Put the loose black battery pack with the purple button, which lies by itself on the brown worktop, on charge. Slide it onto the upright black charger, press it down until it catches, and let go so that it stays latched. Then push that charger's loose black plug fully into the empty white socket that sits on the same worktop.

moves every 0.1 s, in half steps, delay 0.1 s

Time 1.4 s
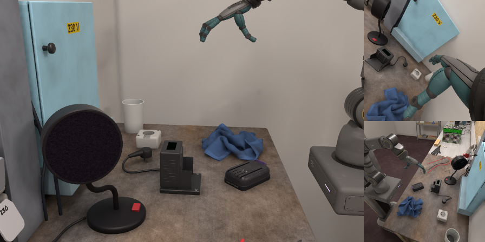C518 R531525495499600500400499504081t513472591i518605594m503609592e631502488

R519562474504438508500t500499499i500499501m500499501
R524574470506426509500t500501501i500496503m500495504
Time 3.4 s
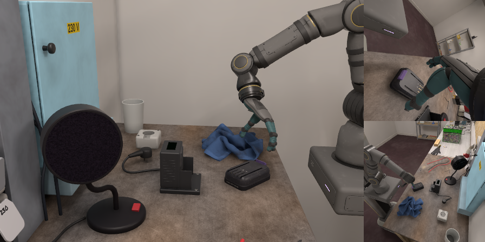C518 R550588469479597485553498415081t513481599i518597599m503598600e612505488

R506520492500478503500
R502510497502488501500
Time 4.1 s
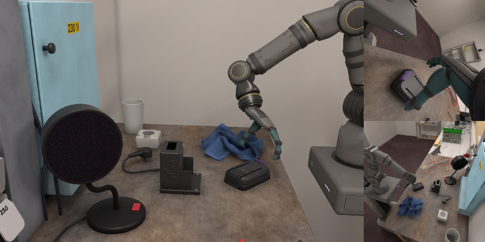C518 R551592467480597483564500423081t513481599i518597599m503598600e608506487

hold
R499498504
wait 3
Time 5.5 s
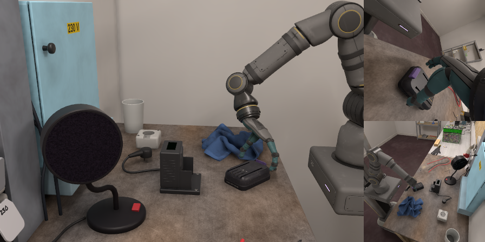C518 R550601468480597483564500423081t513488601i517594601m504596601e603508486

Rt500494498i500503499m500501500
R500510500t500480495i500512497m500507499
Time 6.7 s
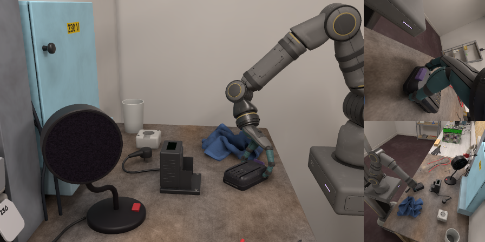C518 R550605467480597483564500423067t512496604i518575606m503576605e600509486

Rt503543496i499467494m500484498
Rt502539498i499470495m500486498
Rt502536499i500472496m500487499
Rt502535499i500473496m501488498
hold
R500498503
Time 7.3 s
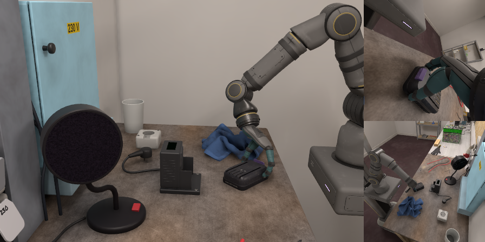C518 R550605467480597483564500423068t512496604i518575606m503576605e600509486

R500490500504504495500
R501478496507510490500
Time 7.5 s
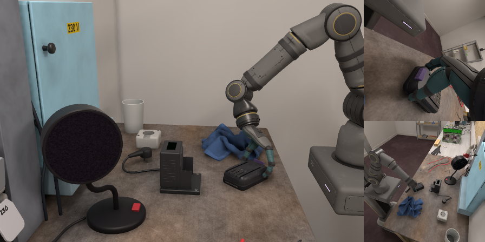C518 R550605468480597484564500423068t513496604i518575606m504576605e600509486

R500460490512520479500
R502448484517530470500
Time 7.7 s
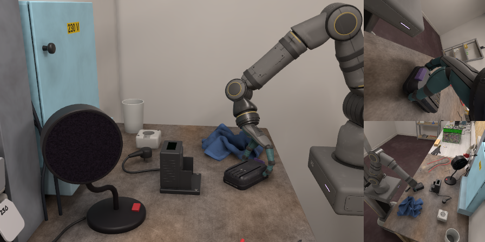C518 R551604467482597485562500422068t513496604i518575606m504576605e601509486

R501442481521540461500
R501440478524544456500t501534499
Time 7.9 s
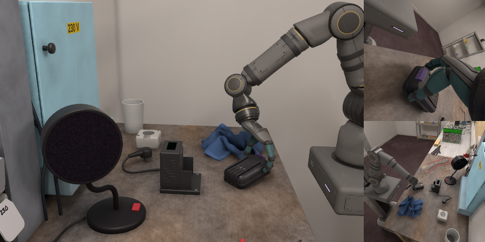C518 R551600466490599492555499416068t513496604i518575606m504576605e602509485

R499444474522548452500
R499450474519548450500
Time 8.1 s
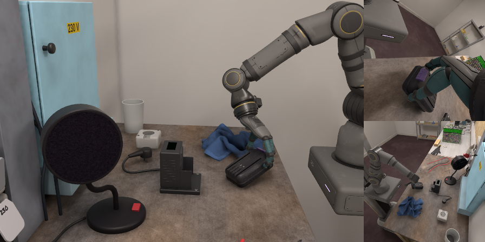C518 R551595465502600499544499410068t513496604i518575606m504576605e603508484

R496456475516548447500
R496462475511548447500
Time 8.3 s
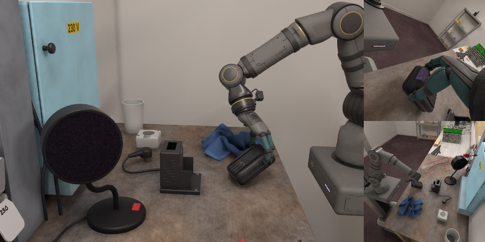C518 R552592462516599504531499405068t513496604i518575606m504576605e602509483

R496464475510548445500t501533500i499474497m500489499
R495468476507548446500
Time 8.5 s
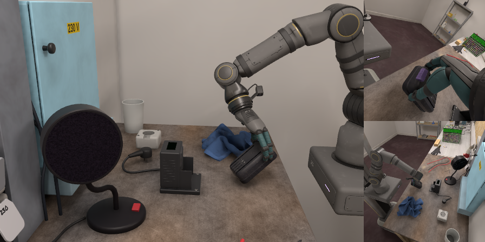C518 R552589461527596504522498402068t513496604i518575606m504576605e600510483

R494474478503548445500
R491478479498548444500
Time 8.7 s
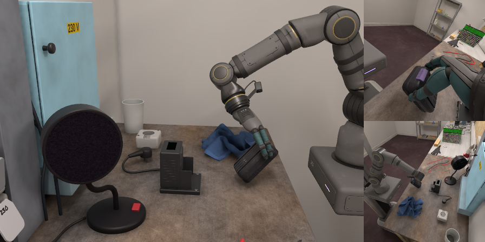C518 R552586458545589501505499400068t512495604i518575606m504576606e598511482

R491484479494548446500e467522494
R491488479491548447500
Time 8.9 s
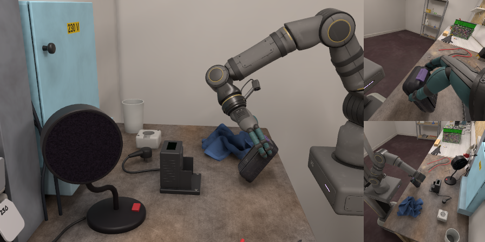C518 R552584456557582494492498400068t512495604i518575606m504576606e595513482

R490492480487548446500
R488496482484548447500
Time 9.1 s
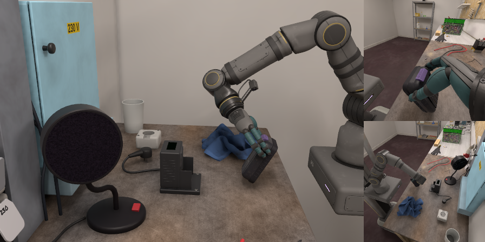C518 R551583454567572484478498402068t512495604i518575606m504576606e592515481

R488504486480548449500
R487508488476548451500
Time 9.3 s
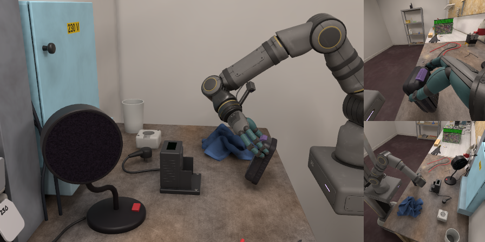C518 R551583452574561472466498406068t511495604i518575606m504576606e590516482

R488512489475548452500
R488514489476544455500t503534499m500488498
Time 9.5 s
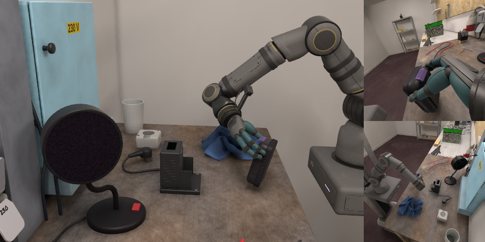C518 R550583450577548458453498412068t511495604i518575606m504576606e588518483

R490512493480536466500
R494508495486526475500
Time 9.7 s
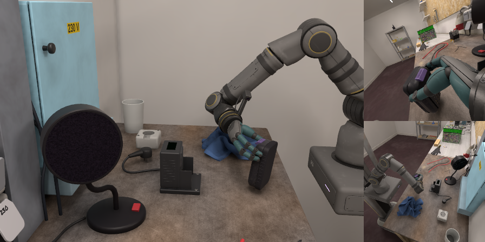C518 R549584449576536446443499418068t511495604i517575606m503576605e586520484

R497504498491516486500
Rt504533500m500489499
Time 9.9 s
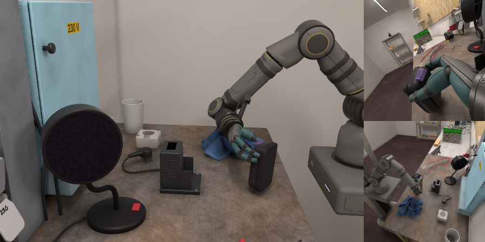C518 R548585448574529440437500422068t511495604i517575606m503576605e585521485

hold
Rt505532500i500475497
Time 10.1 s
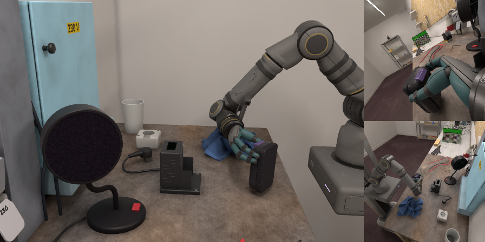C518 R548585448574527438435500424068t511495604i517575606m503576605e585521485

Rt505531500
hold
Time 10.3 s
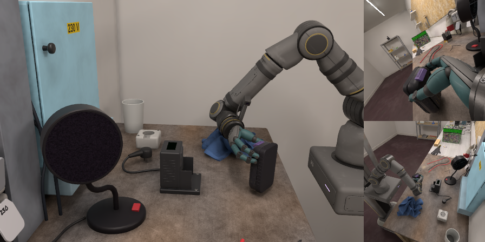C518 R548585448574526438435500424068t512495604i518575606m503576605e585521485

Ri499476497
hold
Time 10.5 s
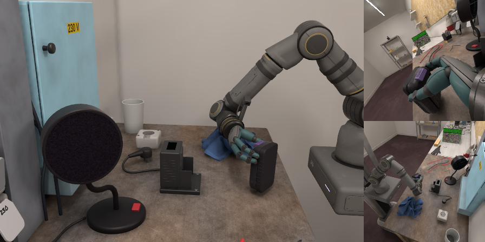C518 R548585448574526438435500424068t513495604i518575606m503576605e585521485

hold
R500500500501500498500t503530500i500476497m500490499
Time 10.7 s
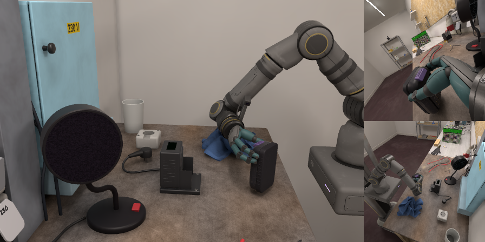C518 R548585448574526438435500424068t513495604i517575606m503576605e585521485

R500504500502500497500
R500510500504500495500
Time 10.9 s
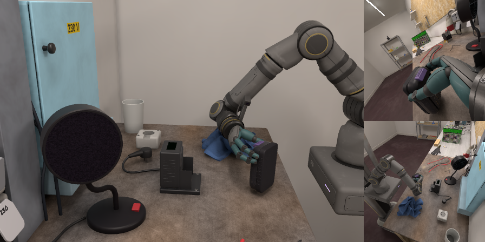C518 R548585448574526438435500424068t513495604i517575606m503576605e585521485

R499512502505500496500t502529500i500477497
R499512502
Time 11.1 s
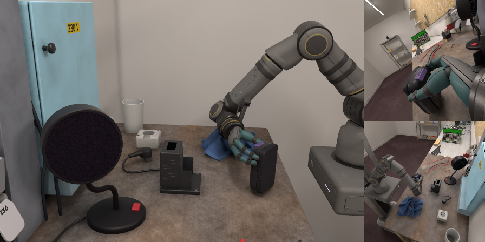C518 R548586448574526438435502424068t513495604i517575606m503576605e584521485

R499510502
Rt502528501i500479498m501491499
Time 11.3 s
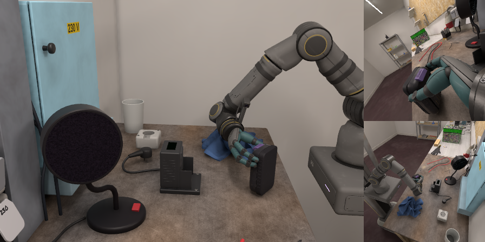C518 R548587448574526438435503424068t512495604i517574606m503576605e584522485

Rt502520502i500484499m501494500
Rt500507501i500495500m500498500
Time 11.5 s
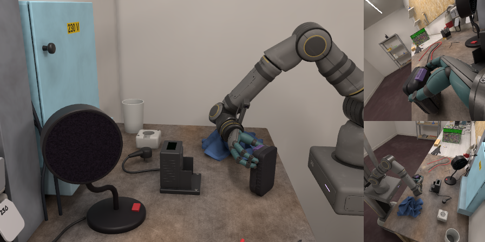C518 R548588448574526438435503424068t512494604i517574606m503576605e583522485

Rt499500500i500501500m499500500
Rt499499500i500501500m499501500
Rt500499500i500502500m500502500
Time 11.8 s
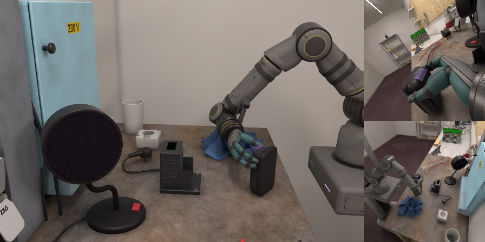C518 R548588448574527438435503424072t512492603i517576605m502577605e583522485

Rt500499500i500502500m500503500
Rt500496499i500507500m500508500
Rt500491497i500514498m500513499
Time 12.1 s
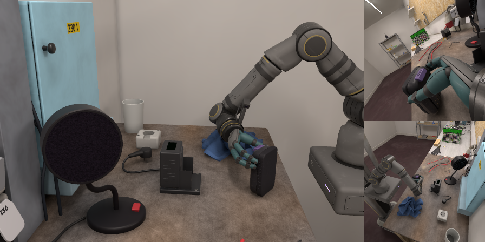C518 R548588448574527438435503424074t512492603i517577605m503578605e583522485

R500500500t501490496i500515496m501515497
Rt501494497i500511496
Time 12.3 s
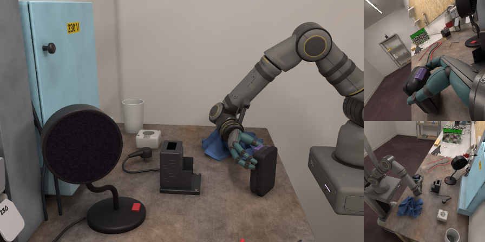C518 R548588448574527438435503424081t512488603i517584605m502584605e583522485

Rt500499499
Rt500501500
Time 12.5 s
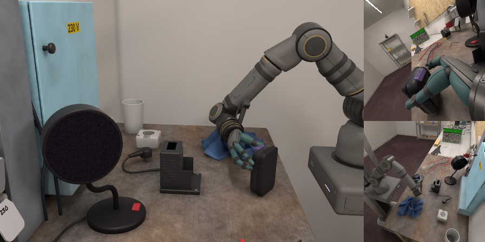C518 R548588448574527438435503424081t513483600i517591603m503593603e583522485

hold
Ri501503498
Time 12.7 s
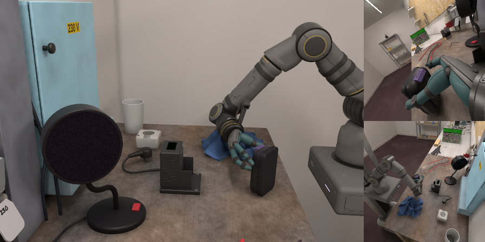C518 R548588448574527438435503424081t513483600i517592603m503595603e583522485

Ri501503498
hold
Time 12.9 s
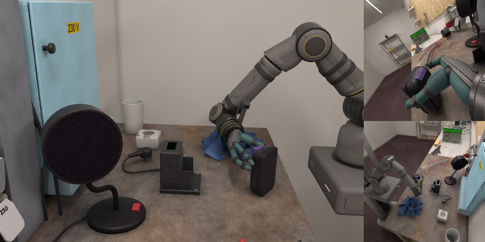C518 R548588448574527438435503424081t513484600i517592603m503595602e583522485

Ri500503498
Ri500503498
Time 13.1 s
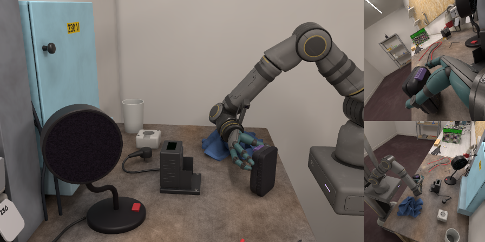C518 R548588448574527438435503424081t513484600i518591603m503595602e583522485

Ri500503498
Ri500503498
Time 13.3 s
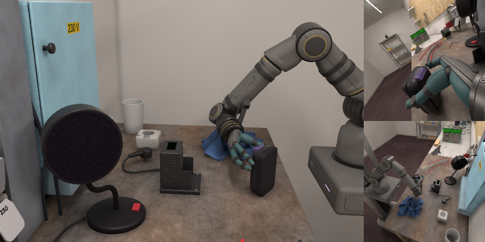C518 R548588448574527438435503424081t513484600i518591603m503595602e583522485

hold
Ri500504498
R500498503503500502500t500499499i500505497m500501499
R502498501509500509500i500505497
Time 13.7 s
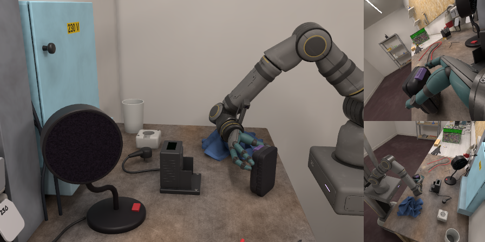C518 R548588448574527438435503424081t513484600i517591603m503595602e583522485

R502496501518500520500t500498499i500505497m500502499
R503494500529498535500i500504497
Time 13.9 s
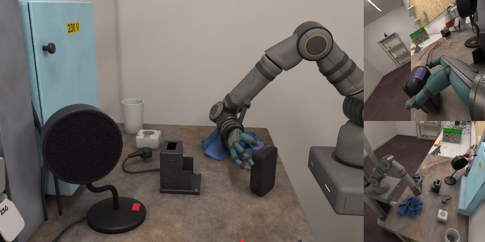C518 R548588448573530439435504424081t513483600i517592603m503596602e584522485

R504492498539498548500t500498499i500505496m500502499
R507490497548498557500
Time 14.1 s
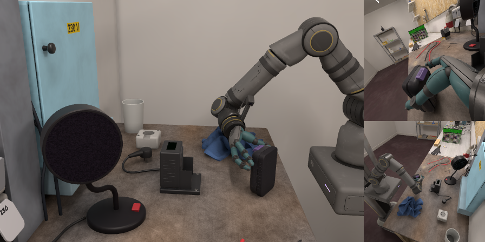C518 R548588448570541442435504424081t513482599i517593603m503597601e587519484

R507490497552498562500i501504497
R510490497555498564500i501503498
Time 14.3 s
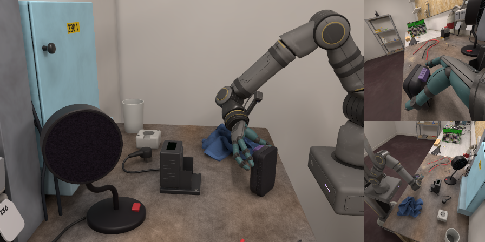C518 R548588448565554447435503424081t513482599i517594602m503598601e593514483

R510490497555498564500t500501501i501502498m500499501
R510492497555498564500i500502498
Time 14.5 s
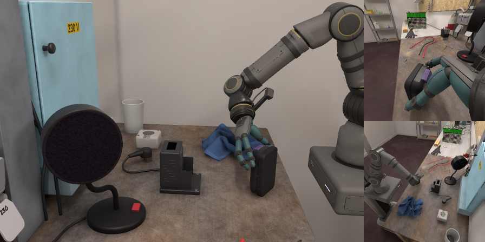C518 R549588447551576459435503424081t513481599i518594602m503598601e601509483

R509492494555496564500t500502501i500501498m500498501
R509494494555496564500
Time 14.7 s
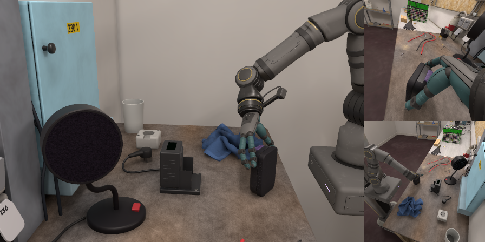C518 R549588448537588472435504424081t513482599i518593602m503597601e610505484

R509496494555496564500t500502501i500502499
R508496496552498562500i500502498
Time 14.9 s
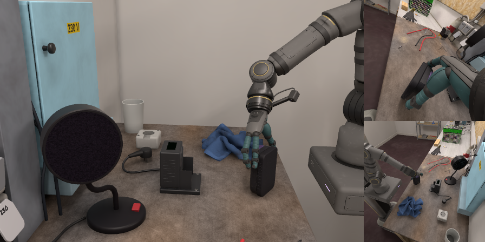C518 R550588447522597486435504424081t513483600i518592603m503596602e619503486

R506496495543498556500
R504494495533498543500
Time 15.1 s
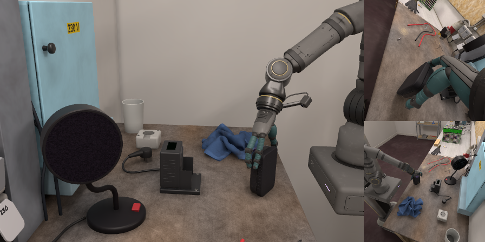C518 R550588448509600498435504424081t513484600i518592603m503596602e626502488

R501496496522498531500t500504502i500492502m500495503
Rt500509504i500487502m500489503
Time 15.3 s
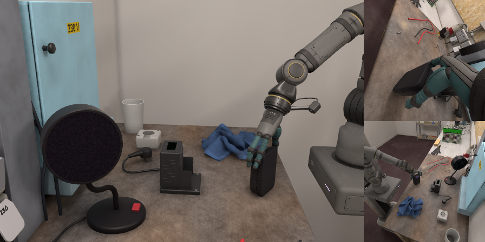C518 R550588447493599510435503424081t513484600i517591603m503596602e631502490

Rt500512504m500488503
Rt500511503i500504499m500489502
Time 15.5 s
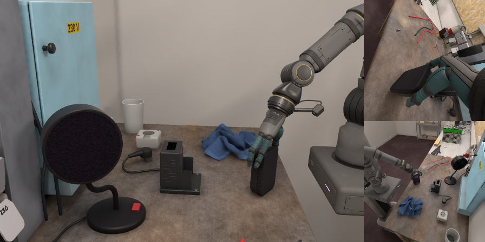C518 R550588447489599513435502424081t513488603i517581606m503589604e632502490

Rt500497499
Rm500495500
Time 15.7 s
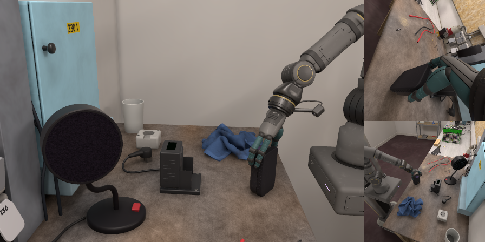C518 R550588447488598513435502424076t513496605i517584605m503583605e633502490

Rm500496500
Rm500496500
